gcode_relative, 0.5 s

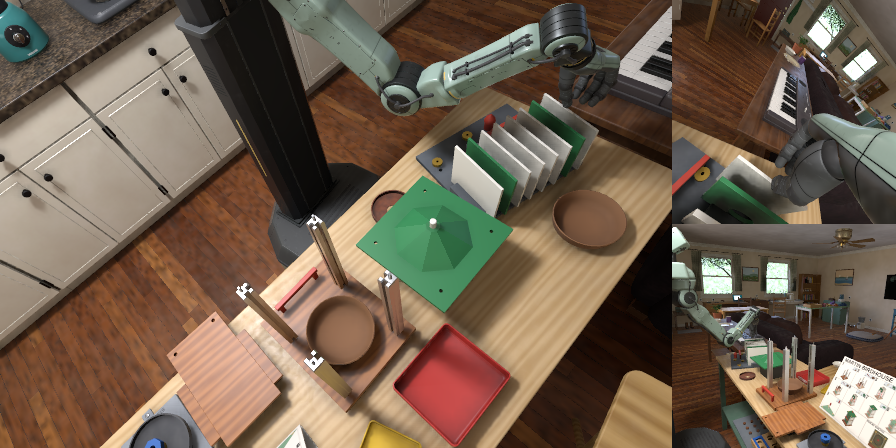R 672 268 186, 6 -2 -100, 39 92 1, 13, tips 20 40 149, 27 72 150, 5 72 150, -16 73 145. Base. Camera 770 -559 915, -43 31 -85, 78 60 -18

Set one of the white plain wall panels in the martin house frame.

G91 G1 X0.5 Y-2.0 Z-11.1 A0.3 B-0.4 C0.0 S13.3
